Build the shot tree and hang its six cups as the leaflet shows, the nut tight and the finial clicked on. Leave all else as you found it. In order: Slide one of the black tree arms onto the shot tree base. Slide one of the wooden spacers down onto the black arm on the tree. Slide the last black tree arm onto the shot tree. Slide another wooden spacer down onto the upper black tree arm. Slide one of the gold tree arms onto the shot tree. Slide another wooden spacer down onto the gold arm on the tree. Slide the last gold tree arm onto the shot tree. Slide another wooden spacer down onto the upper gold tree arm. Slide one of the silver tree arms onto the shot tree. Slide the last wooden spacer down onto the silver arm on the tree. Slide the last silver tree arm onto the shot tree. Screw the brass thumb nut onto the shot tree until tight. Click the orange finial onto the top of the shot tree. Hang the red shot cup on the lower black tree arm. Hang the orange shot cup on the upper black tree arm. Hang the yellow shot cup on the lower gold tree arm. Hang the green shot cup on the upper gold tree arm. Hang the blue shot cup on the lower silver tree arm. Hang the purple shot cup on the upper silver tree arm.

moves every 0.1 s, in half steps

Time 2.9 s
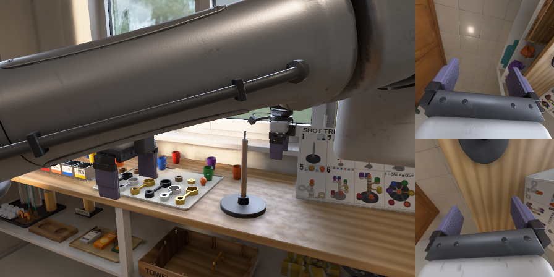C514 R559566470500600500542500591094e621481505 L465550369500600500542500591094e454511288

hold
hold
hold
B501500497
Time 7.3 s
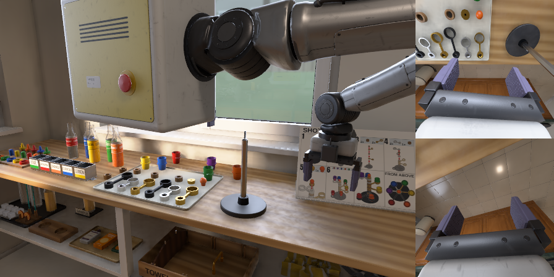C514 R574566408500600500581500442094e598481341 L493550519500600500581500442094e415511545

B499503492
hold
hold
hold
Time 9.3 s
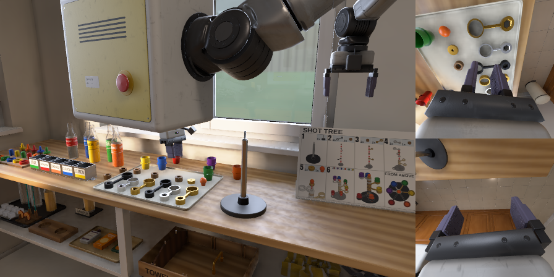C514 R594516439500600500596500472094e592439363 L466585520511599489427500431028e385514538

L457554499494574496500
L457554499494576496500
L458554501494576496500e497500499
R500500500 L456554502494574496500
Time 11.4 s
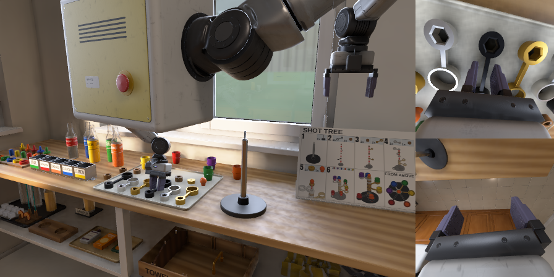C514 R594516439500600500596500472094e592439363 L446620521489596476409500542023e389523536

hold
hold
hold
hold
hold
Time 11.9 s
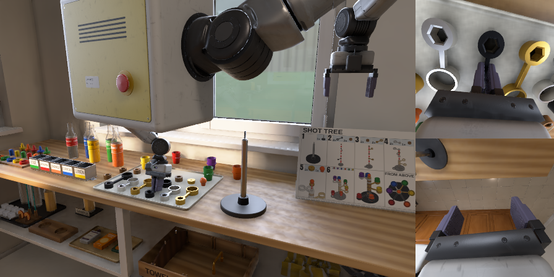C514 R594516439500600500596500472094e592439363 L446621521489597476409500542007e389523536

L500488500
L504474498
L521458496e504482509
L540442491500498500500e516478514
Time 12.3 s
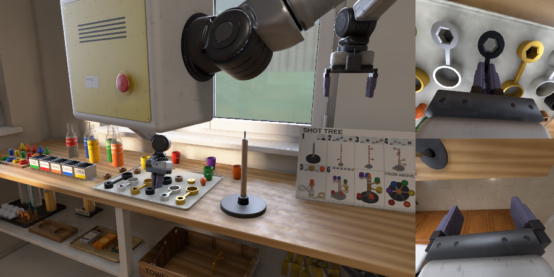C514 R594516439500600500596500472094e592439363 L448616520489597476409500542007e388521537

L565426488500496500500
L579416483500494500500
L587414481
L590412480500496500500
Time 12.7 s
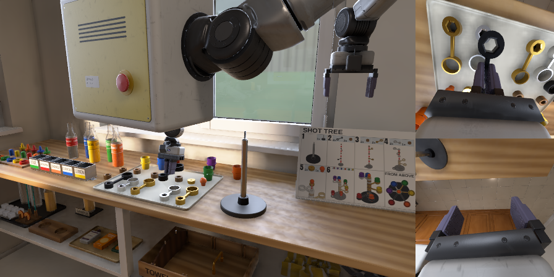C514 R594516439500600500596500472094e592439363 L461601517490597477408500539007e396517541

L590414480500494500500
L592414479500494500500
L593416480500494500500e581474520
L593418480500494500500
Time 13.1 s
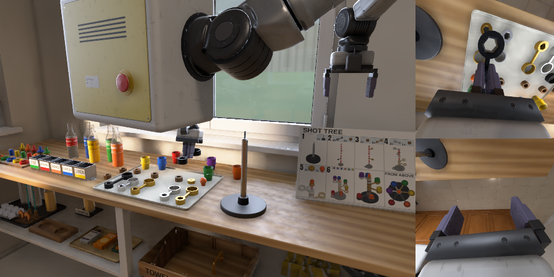C514 R594516439500600500596500472094e592439363 L483580512491597477406500535007e412513545

L593416480
L594416478499496498500
L595418480499494498500
L595420480500494500500
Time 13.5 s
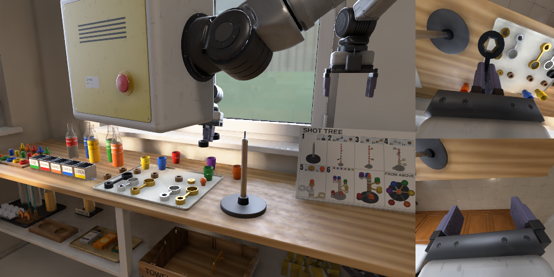C514 R594516439500600500596500472094e592439363 L503563508492597476405500532007e430507546

L597422479500494500500e594464491
L598426478500494500500e598458485
L597432479500494500500
L592444479500494500500
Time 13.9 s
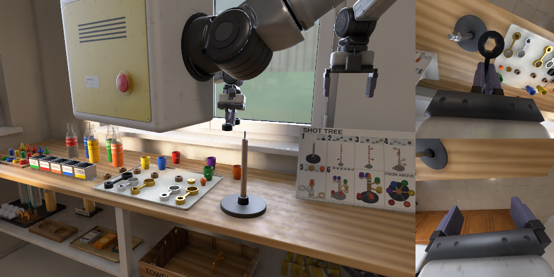C514 R594516439500600500596500472094e592439363 L521549504493597476404500528007e450499543

L574468483
L556494488502496499500
L530514494
L512522496
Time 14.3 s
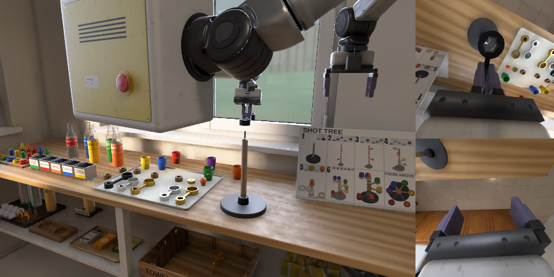C514 R594516439500600500596500472094e592439363 L535543500493597476403499525007e462498538

L500516500499500498500
L500506500
hold
hold
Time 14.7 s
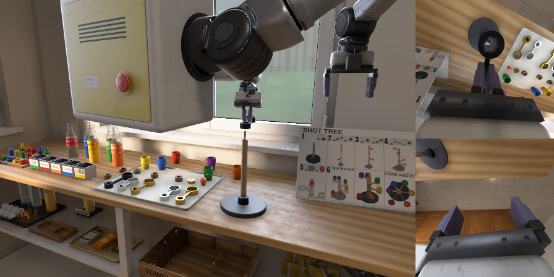C514 R594516439500600500596500472094e592439363 L536546500494597476403500525007e462499538

hold
L500512500
L502524499498500501500
L502534499
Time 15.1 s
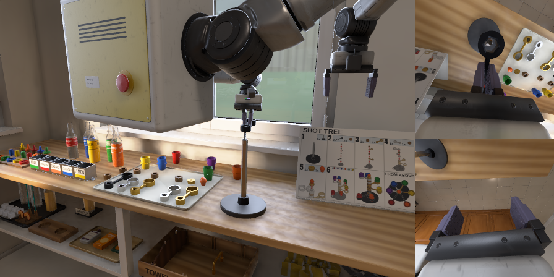C514 R594516439500600500596500472094e592439363 L536550500494597475403500525007e462501538

L500536500
L500540500e501514497
L500540500
L500540500
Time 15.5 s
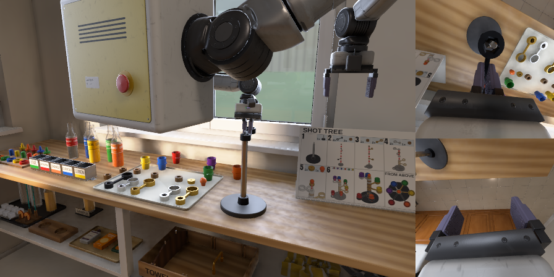C514 R594516439500600500596500472094e592439363 L536558499493596474403500525007e462505537

L500546500
L502564504
L502568504
L502574504
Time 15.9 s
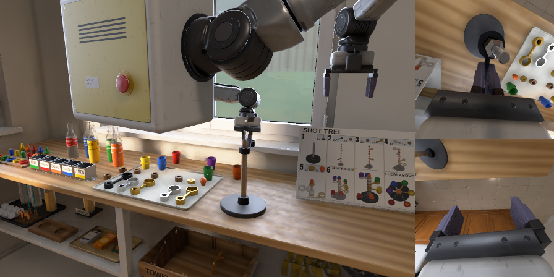C514 R594516439500600500596500472094e592439363 L536569499493597475403500525007e462512535

L502574504
L502574504e504536485
L502574504e507534483
L504574503e506534481
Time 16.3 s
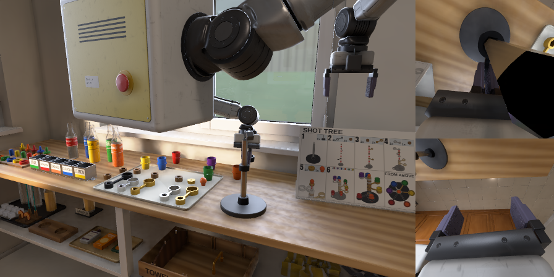C514 R594516439500600500596500472094e592439363 L536587499493597475403500525007e463520532

L502574504e508538480
L503572501e507538479
L501572502e506538477
L501562502e507532479
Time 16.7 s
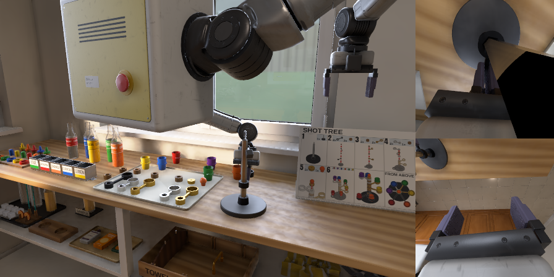C514 R594516439500600500596500472094e592439363 L536601499494597475403500525007e464528527

L501552502
L503538501
L503524501500500500521
L503510501
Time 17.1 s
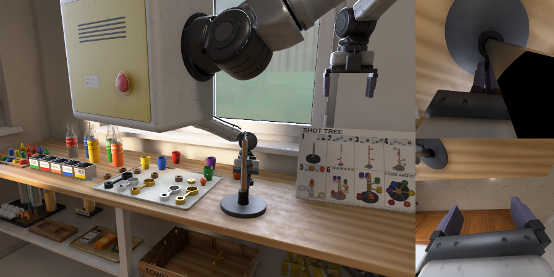C514 R594516439500600500596500472094e592439363 L536610499493597475403500525007e465533524

L503504501
hold
hold
hold
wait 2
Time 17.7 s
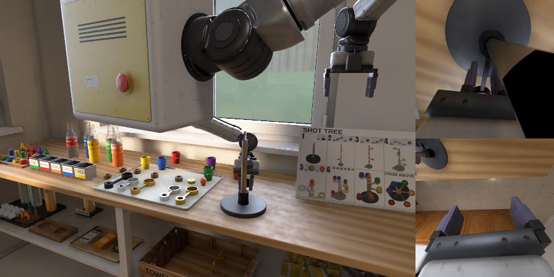C514 R594516439500600500596500472094e592439363 L536610499494597475403500525028e465533524

hold
L498488505
L495476512500500500519
L473468518500498500500
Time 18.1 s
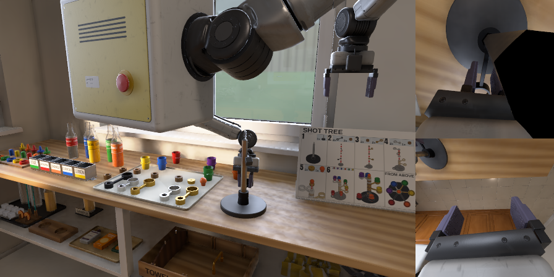C514 R594516439500600500596500472094e592439363 L535607501494597475403500525028e465532525

L445472519500496500500
L408482521500496500500
L385492524500494500500e394480553
L375498536498492501500
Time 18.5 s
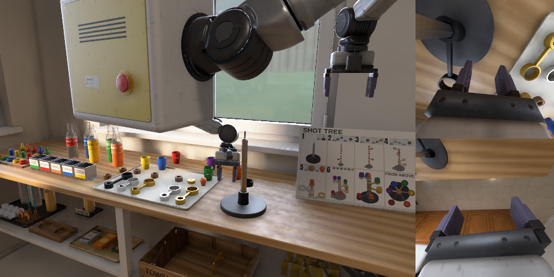C514 R594516439500600500596500472094e592439363 L515604506495597475402500521047e448528535

L378500547498492501500
L381502557498494501500
L385502566501494502500
L392504574501494502500
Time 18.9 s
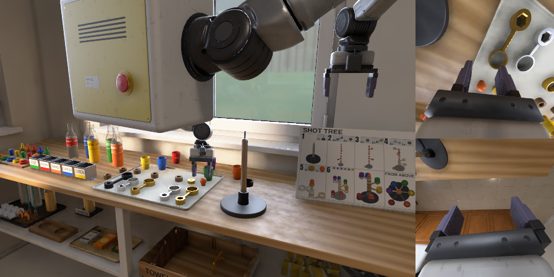C514 R594516439500600500596500472094e592439363 L493604517496597475401500516047e422524541

L399508579498492501500e407474506
L406514589498492501500e420474502
L417518597500494500500
L434526591500494500500
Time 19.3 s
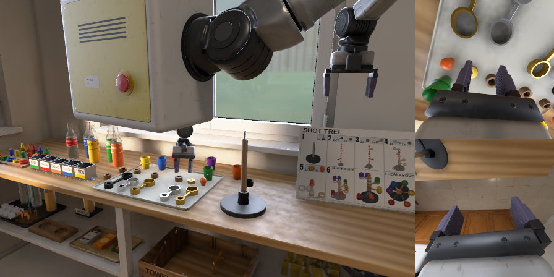C514 R594516439500600500596500472094e592439363 L473606536497597474401500511047e405520542

L451532576500494500500
L471532550
L488526526
L497516508
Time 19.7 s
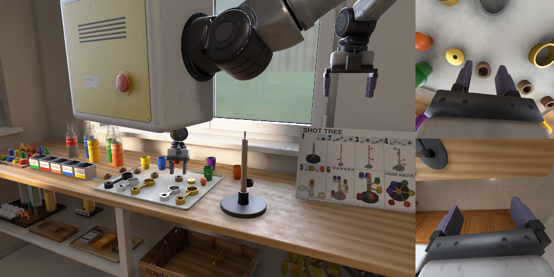C514 R594516439500600500596500472094e592439363 L466613548498596474400500509047e403522541

hold
hold
hold
L502512499
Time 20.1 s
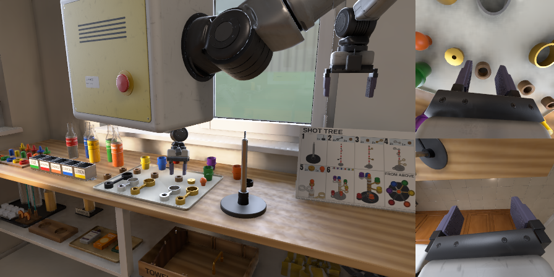C514 R594516439500600500596500472094e592439363 L466613548498597474400500509047e403522540

L503524501
L502530499
L500528500500500500486
L500520500
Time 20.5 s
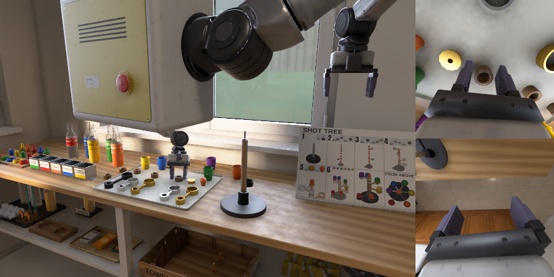C514 R594516439500600500596500472094e592439363 L466619548498596474400500509047e405525540

L500510500
hold
hold
L500500500
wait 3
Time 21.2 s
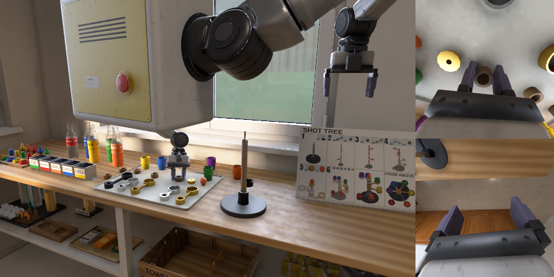C514 R594516439500600500596500472094e592439363 L466620548498596474400500509035e406526539

L500488500
L500472500
L501442502e481462512
L503418501e476450514
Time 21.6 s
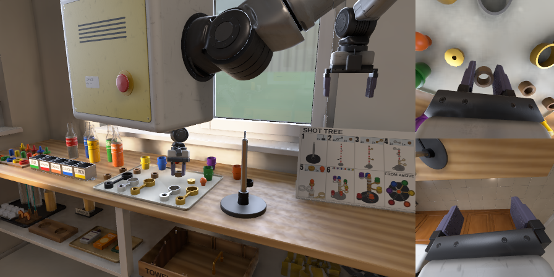C514 R594516439500600500596500472094e592439363 L466614548498597474400500509035e404522540

L511394499500498500500e473444513
L523382493500496500500e479446512
L547386486500494500500e500454513
L568400480500492500500e528466515
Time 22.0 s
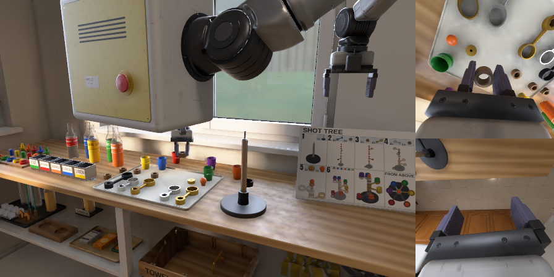C514 R594516439500600500596500472094e592439363 L473588546499597475400500505035e400511543

L591420468498488501500e553478516
L602436458498486501500e570486514
L605442446500484500500e575490512
L600442437500484500500e576486509
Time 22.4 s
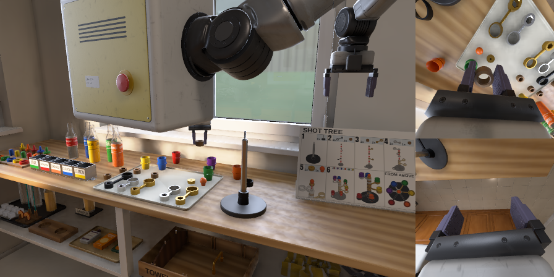C514 R594516439500600500596500472094e592439363 L494574536501597475400500494035e413507546

L595444430500484500500e579488505
L589444427497486499500e577486502
L587442423499486498500e580484498
L585442420500484500500e582482495
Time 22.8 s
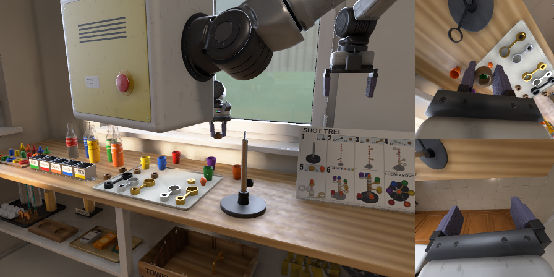C514 R594516439500600500596500472094e592439363 L511563522504597474401500485035e430504547

L581442415500484500500e587478490
L573444410500484500500
L565444405499486498500
L555448403497486499500
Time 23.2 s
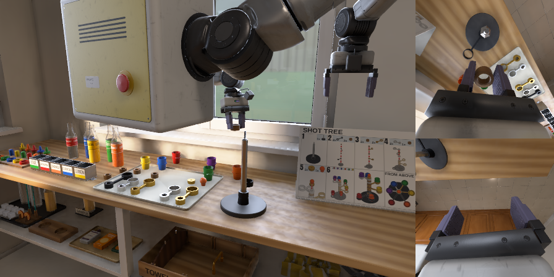C514 R594516439500600500596500472094e592439363 L526551503507597475403500474035e447500544

L542458410498486501500
L533472423500490500500
L520492450500494500500e538488486
L510504475500496500500e517494494
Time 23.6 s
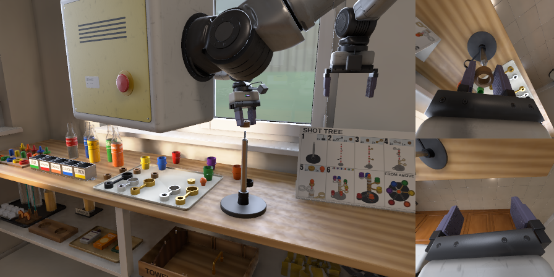C514 R594516439500600500596500472094e592439363 L534545486508597475406500466035e459497540

L504508491e507504496
hold
L500500500
hold
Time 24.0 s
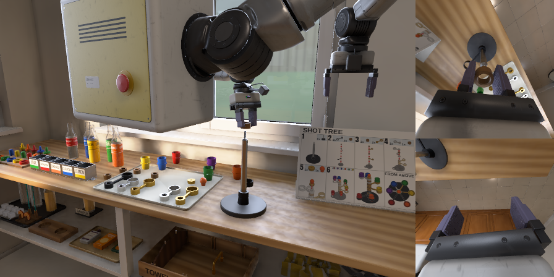C514 R594516439500600500596500472094e592439363 L534546486509597475406500466035e460497539

hold
hold
L500512500
L499524498
L499534498
